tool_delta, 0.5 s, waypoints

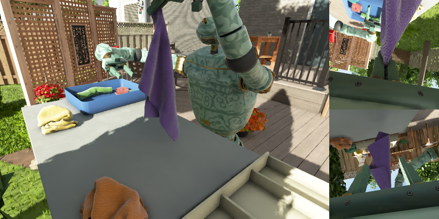R -185 202 890, 64 41 -65, 71 1 70, 60. L -40 -54 682, -63 55 54, -66 -1 -76, 3. Base. Camera 1232, 0 39 92, 100 -1 0

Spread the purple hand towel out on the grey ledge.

R500500500 L500500500500500500498 B500500500
